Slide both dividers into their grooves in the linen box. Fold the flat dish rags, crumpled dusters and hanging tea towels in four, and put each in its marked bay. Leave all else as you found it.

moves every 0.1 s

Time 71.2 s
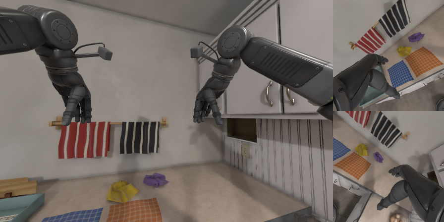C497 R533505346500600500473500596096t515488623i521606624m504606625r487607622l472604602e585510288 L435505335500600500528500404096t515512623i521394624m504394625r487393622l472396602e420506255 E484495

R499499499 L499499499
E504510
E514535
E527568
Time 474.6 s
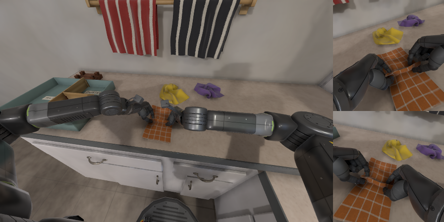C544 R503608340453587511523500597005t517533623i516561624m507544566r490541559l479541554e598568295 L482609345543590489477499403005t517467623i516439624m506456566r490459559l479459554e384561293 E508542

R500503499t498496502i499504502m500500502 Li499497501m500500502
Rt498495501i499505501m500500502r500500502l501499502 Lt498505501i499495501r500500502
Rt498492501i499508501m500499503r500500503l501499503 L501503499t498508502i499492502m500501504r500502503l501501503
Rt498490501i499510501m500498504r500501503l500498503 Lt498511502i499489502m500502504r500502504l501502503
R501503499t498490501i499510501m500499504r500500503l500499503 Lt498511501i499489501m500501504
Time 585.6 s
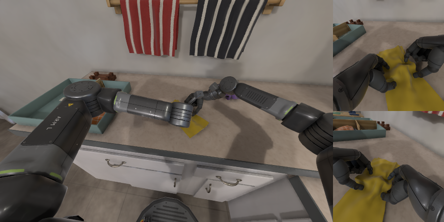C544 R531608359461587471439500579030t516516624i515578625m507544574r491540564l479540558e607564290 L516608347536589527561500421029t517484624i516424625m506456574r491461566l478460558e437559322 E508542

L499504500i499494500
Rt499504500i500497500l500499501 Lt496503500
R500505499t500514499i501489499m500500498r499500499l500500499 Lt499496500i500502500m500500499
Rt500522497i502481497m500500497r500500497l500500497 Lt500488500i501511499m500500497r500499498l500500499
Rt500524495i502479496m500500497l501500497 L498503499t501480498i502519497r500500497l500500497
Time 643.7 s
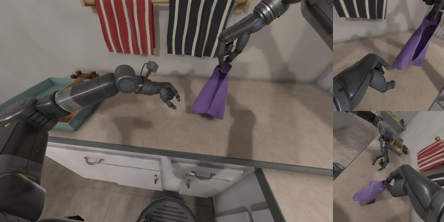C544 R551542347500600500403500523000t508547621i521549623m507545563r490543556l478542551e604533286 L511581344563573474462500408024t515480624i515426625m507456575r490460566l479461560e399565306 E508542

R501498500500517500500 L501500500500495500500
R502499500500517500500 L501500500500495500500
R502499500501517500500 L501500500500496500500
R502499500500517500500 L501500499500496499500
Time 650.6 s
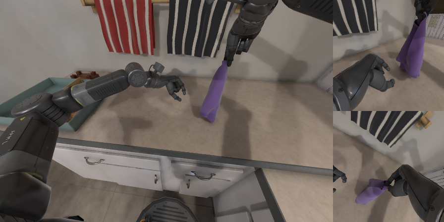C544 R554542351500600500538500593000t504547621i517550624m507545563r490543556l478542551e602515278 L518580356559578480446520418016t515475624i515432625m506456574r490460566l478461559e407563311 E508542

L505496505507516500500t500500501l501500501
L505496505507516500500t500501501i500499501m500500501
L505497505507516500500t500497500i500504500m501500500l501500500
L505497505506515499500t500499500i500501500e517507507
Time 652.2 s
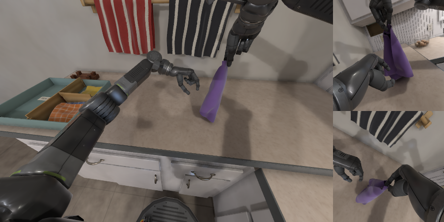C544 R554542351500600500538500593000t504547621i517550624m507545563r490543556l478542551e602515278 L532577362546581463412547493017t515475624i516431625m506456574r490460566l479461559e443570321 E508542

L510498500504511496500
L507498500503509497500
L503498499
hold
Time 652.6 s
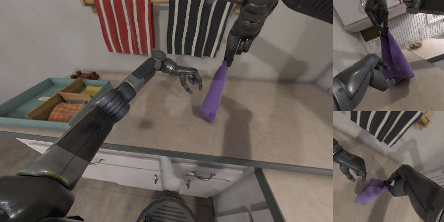C544 R554542351500600500538500593000t504547621i517550624m507545563r490543556l478542551e602515278 L534577363545580461413550503017t515475624i516431625m506456574r490460566l479461559e453566321 E508542

hold
L499499499
hold
hold
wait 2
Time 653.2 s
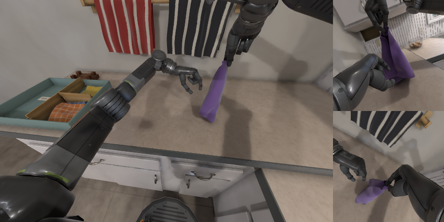C544 R554542351500600500538500593000t504547621i517550624m507545563r490543556l478542551e602515278 L534577363545580461413550503017t515475624i516431625m506456574r490460566l479461559e453566321 E508542

hold
hold
hold
hold
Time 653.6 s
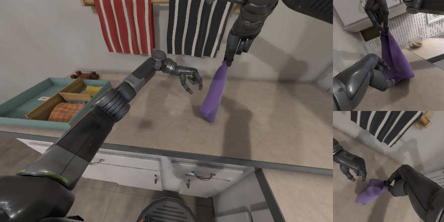C544 R554542351500600500538500593000t504547621i517550624m507545563r490543556l478542551e602515278 L535577363545580461413550503017t515475624i516431625m506456574r490460566l479461559e453566321 E508542

hold
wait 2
L502499498
L506500498
L511501497
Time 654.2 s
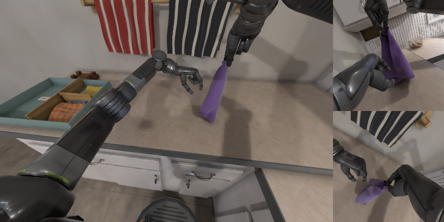C544 R554542351500600500538500593000t504547621i517550624m507545563r490543556l478542551e602515278 L536577363545580461413550503017t515475624i516431625m506456574r490460566l479461559e455566321 E508542

L513502497
L513503497
L513504496
L511504497
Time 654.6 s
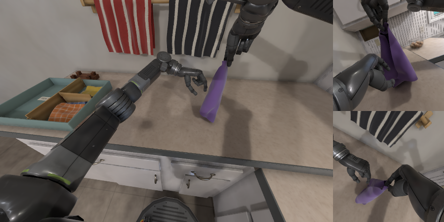C544 R554542351500600500538500593000t504547621i517550624m507545563r490543556l478542551e602515278 L540579362545580461413550503017t515475624i516431625m506456574r490460566l479461559e459566320 E508542

L509504496
L507504494
L505505490
L502505486e487511502
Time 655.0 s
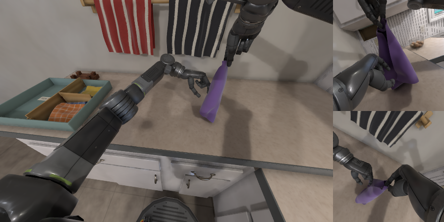C544 R554542351500600500538500593000t504547621i517550624m507545563r490543556l478542551e602515278 L544581360545580461413550503017t515475624i516431625m506456574r490460566l479461559e460567320 E508542

L499506484e482513501
L498507485e483513500
L497508487
L497509488
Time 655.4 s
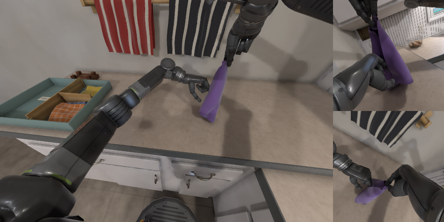C544 R554542351500600500538500593000t504547621i517550624m507545563r490543556l478542551e602516278 L545584355545581461413550503017t515475624i516431625m506456574r490460566l479461559e453572320 E508542

L497508489
L498507492
L498505494
hold
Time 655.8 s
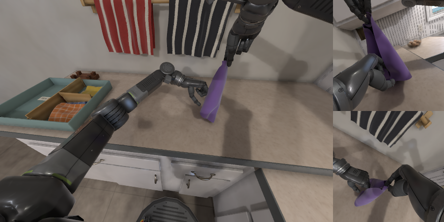C544 R554542351500600500538500593000t504547621i517550624m507545563r490543556l478542551e602515278 L544587352545580461413550503017t515475624i516431625m506456574r490460566l479461559e450576319 E508542

hold
L499499499
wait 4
L498499499
hold
hold
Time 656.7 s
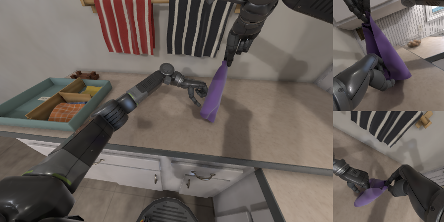C544 R554542351500600500538500593000t504547621i517550624m507545563r490543556l478542551e602515278 L544588352545580461413550503017t515475624i516431625m506456574r490460566l479461559e450577319 E508542

L499498499
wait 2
L499499499498500500500
L499500499496500500500
L499500499492500500500
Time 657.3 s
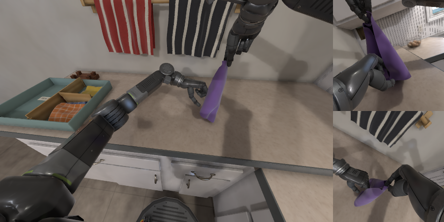C544 R554542351500600500538500593000t504547621i517550624m507545563r490543556l478542551e602515278 L544588352545580460413550502017t515475624i516431625m506456574r490460566l479461559e450577319 E508542

L500500498490501500500
L500501498489501500500
L500502498489501501500
L500502499489500501500
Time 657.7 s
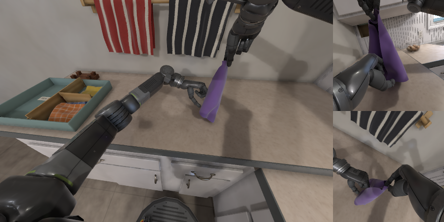C544 R554542351500600500538500593000t504547621i517550624m507545563r490543556l478542551e602515278 L544588351544573448413549496017t515475624i516431625m506456574r490460566l479461559e454577319 E508542

L500501498489500501500
L499500499491500501500
L499500498494500500500
L499499499497500500500
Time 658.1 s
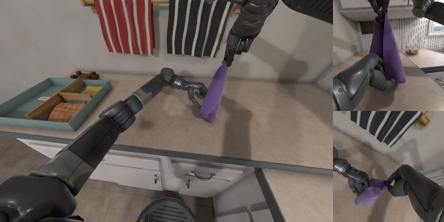C544 R554542351500600500538500593000t504547621i517550624m507545563r490543556l478542551e602515278 L544589351543567440413547490017t515475624i516431625m506456574r490460566l479461559e457577319 E508542

hold
hold
hold
hold
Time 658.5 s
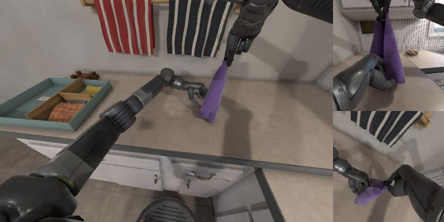C544 R554542351500600500538500593000t504547621i517550624m507545563r490543556l478542551e602515278 L544589351543566439413547489017t515475624i516431625m506456574r490460566l479461559e457577318 E508542

Lt500498500i499502500
L499499498t500495499i500505499
Lt501490498i501510498m500500497r500499498l500500498
Lt501485496i502514496r500500497
Lt501488497m500500497l500500497
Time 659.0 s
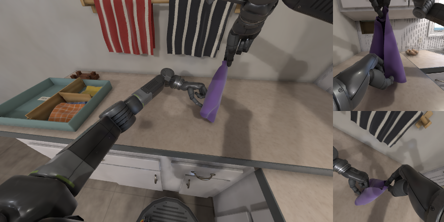C544 R554542351500600500538500593000t504547621i517550624m507545563r490543556l478542551e602515278 L544589351543566439413547489000t516464622i517443623m506456571r490460564l479461558e457577318 E508542

Lt501492498i501507498m500500497r500500497
Lm500500497r500500497l501499497
Lt500497500i500503500m500500497r500500497
Lt500496499i500504499m500500497r500500497l501499498
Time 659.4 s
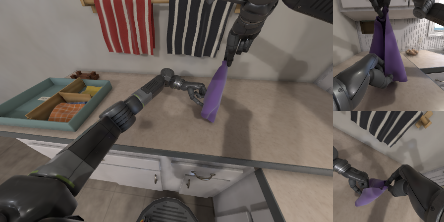C544 R554542351500600500538500593000t504547621i517550624m507545563r490543556l478542551e602515278 L544589351543566439413547489000t516460621i517446622m506456568r490460561l479460555e457577318 E508542

Lt500495499i500505499m500500497r500500497l500500498
L499499498t500494499m500500497l500500498
L499499498501500501500i501505499m500500497r500499498l500500498
Lt500493498i501506498
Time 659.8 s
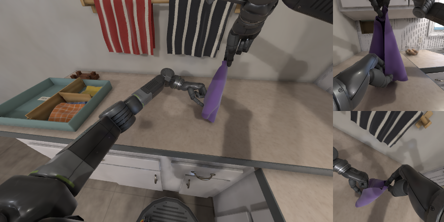C544 R554542351500600500538500593000t504547621i517550624m507545563r490543556l478542551e602515278 L544589350543567439412547490000t516460622i517446623m506456564r491460558l479460552e457578318 E508542

Li501507498m500499498l500499499
L499499499t500493498r499499499
Li501507498
Lt500492497i501508497r499499499l500499499
Lt501491497r500498499
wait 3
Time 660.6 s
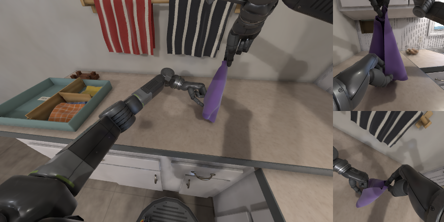C544 R554542351500600500538500593000t504547621i517550624m507545563r490543556l478542551e602515278 L544589350543567439412547490000t516459623i517446624m506455563r490457556l478458551e457577319 E508542

L496497499501498500500
R499499498 L492495499502495501500
R498499498501499501500 L487493498503491503500e465504502
R498499497 L484491497504488504500e458502501
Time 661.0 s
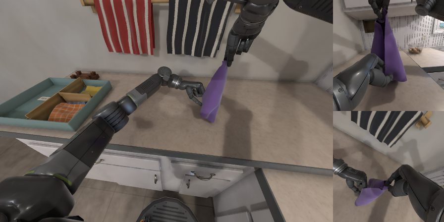C544 R554542351499600500537500593000t504547621i517550624m507545563r490543556l478542551e602515278 L541587350545570445412545484000t516459623i517446624m506455563r490457556l478458551e450578319 E508542

R498500496 L482490496504486505500e456499500
R499500496500499501500 L482488496504486505500
R499501496 L481488496504485505500
R499501496501499501500 L482487496504485506500
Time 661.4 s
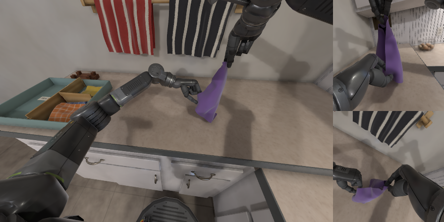C544 R554543350498600501536500593000t504547621i517550624m507545563r490543556l478542551e604516277 L535584350550576458414540469000t516459623i517446624m506455563r490457556l478458551e433577318 E508542

R499501495501499501500 L482487496503485506500
R499500495501498501500 L482486496503486506500
R499501494500498502500 L482485495502486507500
R499501494 L483485495501486507500
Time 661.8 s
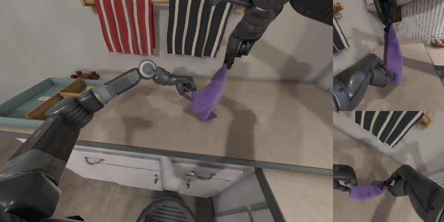C544 R553543348496600501534500594000t504547621i517550624m507545563r490543556l478542551e606517276 L528579349550582471418533454000t516459623i517446624m506455563r490457556l478458551e420571316 E508542

R499502493501498502500 L483484495501485508500
R499502493 L483484495501485508500e479468494
R499503492501498501500 L482482494500485508500e481467493
R499504491500498501500 L483482493500486508500
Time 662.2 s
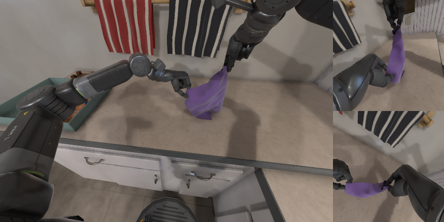C544 R553545346495600502532499595000t504547621i517550624m507545563r490543556l478542551e608519275 L521573348546587481426526438000t516459623i517446624m506455563r490457556l478458551e411559314 E508542

R498505491500497502500 L483481493500485508500
R498504491500497502500 L484482493500485508500
R499504490501497502500 L484482493500485508500
R499504489501498502500 L485482492500486508500
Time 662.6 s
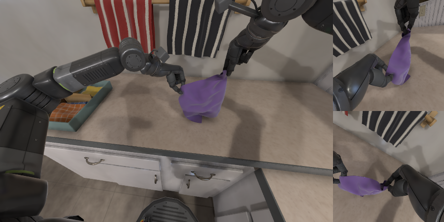C544 R552547343492600503528499596000t504547621i517550624m507545563r490543556l478542551e611520273 L515567346539591490437519425000t516459623i517446624m506455563r490457556l478458551e407549311 E508542

R499504490501498502500 L486483492500486508500
R498503490500498502500 L488484492499486507500
R498504490500498502500 L488485492499485507500
R498504490500498502500 L489485491499485507500
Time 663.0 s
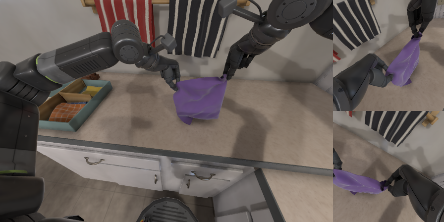C544 R552549340489599503526500597000t504547621i517550624m507545563r490543556l478542551e614522271 L509561344532595496451513413000t516459623i517446624m506455563r490457556l478458551e407541310 E508542

R498504489501498502500e507502492 L489486491498485507500e506475496
R498503489501498502500 L490486491498485507500
R498503488501498503500 L491486491497485507500
R498503489500498503500 L491487491497485506500
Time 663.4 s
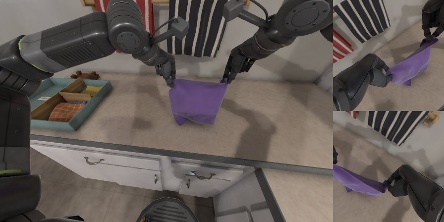C544 R551551336486599504523499597000t504547621i517550624m507545563r490543556l478542551e616523269 L505556341524597498469506405000t516459623i517446624m506455563r490457556l478458551e409532308 E508542

R498504489500498502500 L492488492496486506500
R498503490500498502500 L493489492497487505500
R497502491 L495491493497490504500
R498501493 L496494494498492503500
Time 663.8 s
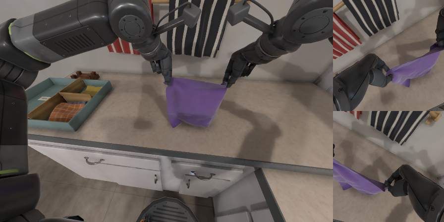C544 R550552332484599504521500598000t504547621i517550624m507545563r490543556l478542551e619525267 L503553338519598498485501401000t516459623i517446624m506455563r490457556l478458551e412525308 E508542

R498500496500500501500 L497496496
R499499498 L498498498500498501500
hold
hold
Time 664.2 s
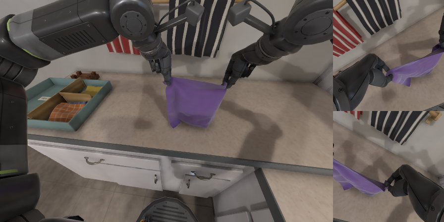C544 R550552332483598504521500598000t504546621i517550624m507545563r490543556l478542551e619525267 L502552338518598498488500401000t516459623i517446624m506455563r490457556l478458551e414524307 E508542

hold
hold
hold
hold
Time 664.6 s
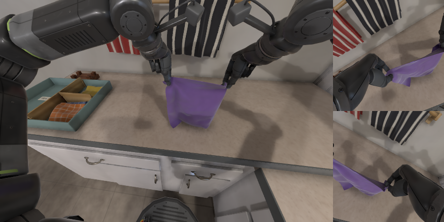C544 R550552332483598504521500598000t504546621i517550624m507545563r490543556l478542551e619525267 L502552338518598498487500401000t516459623i517446624m506455563r490457556l478458551e414524307 E508542

hold
hold
hold
hold
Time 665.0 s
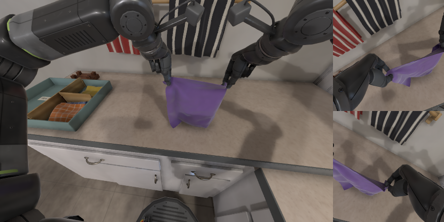C544 R550552332483598504521500598000t504546621i517550624m507545563r490543556l478542551e619525267 L502552338518598498487500401000t516459623i517446624m506455563r490457556l478458551e414524307 E508542

hold
hold
hold
hold
